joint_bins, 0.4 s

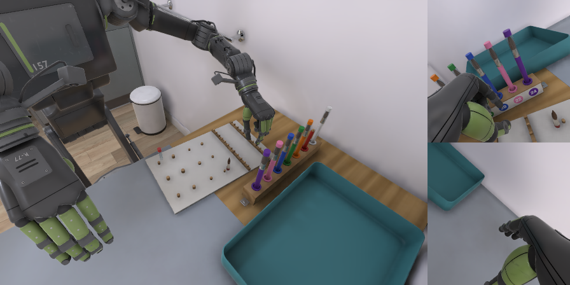R joints 73 34 -57 109 -132 99 -122, 524 -130 245, 0 0 -100, 100 0 0, 96, tips 15 -12 123, 21 106 124, 4 106 125, -13 107 122, -28 104 102. L joints 25 62 -29 104 57 -43 26, 535 317 108, 21 -24 -95, -97 9 -24, 12, tips 15 -28 125, 16 -66 126, 6 -43 74, -10 -40 66, -22 -39 59. Torso joints 426. Base. Camera 769 -98 570, -48 49 -73, 70 71 2

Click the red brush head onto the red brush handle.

128 128 128 128 128 128 128 255 128 128 128 128 128 128 128 128 128 128 128 128 128 128 128 113 115 142 150 84 99 212 31 128 128 128 128 128 128 128 128 128 128 128 128 128 128 128 128 128 128 128
